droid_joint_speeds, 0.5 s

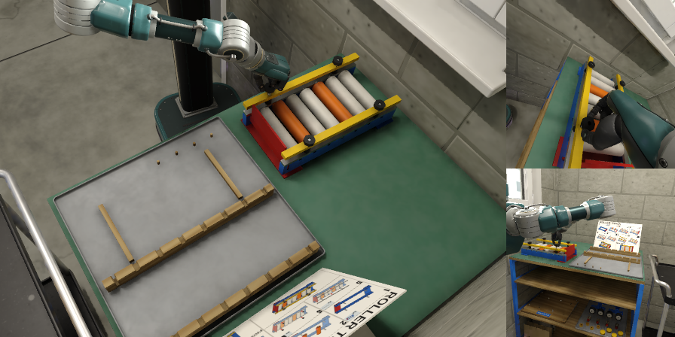R joints 107 37 -111 109 113 -40 -22, 465 30 123, -1 1 -100, 13 99 1, 12, tips 15 29 124, 15 66 125, 6 45 63, -10 42 56, -22 42 51. Torso joints 637. Base. Camera 1144 -377 1013, -45 25 -86, 41 91 5

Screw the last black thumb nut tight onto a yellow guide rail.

[-0.04, 0.00, -0.02, 0.00, -0.04, 0.03, 0.01, 1.00, 0.000, 0.000, 0.000, 0.000, 0.000, 0.000, 0.000, 0.000, 0.000, 0.000, 0.000, 0.000, 0.000, 0.000, 0.000, 0.000, 0.000, 0.000, 0.000]
